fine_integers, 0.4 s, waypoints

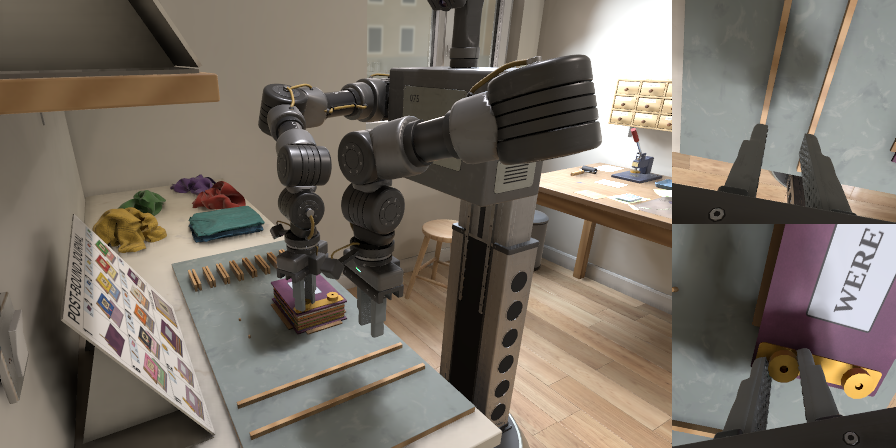R 489 66 897, 0 0 -100, -88 -48 0, 24. L 455 265 951, 0 0 -100, 0 -100 0, 29. Base. Camera 790 785 1371, -43 -83 -36, -88 47 -1
48908,6567,89739,27009,-16020,-19,2371,45475,26499,95052,-31402,-14,48,2876,0,0,0

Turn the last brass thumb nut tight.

48935,6584,89620,16959,-26438,-34,17,45616,26505,95226,-31414,-17,20,2876,-3,-8,-3
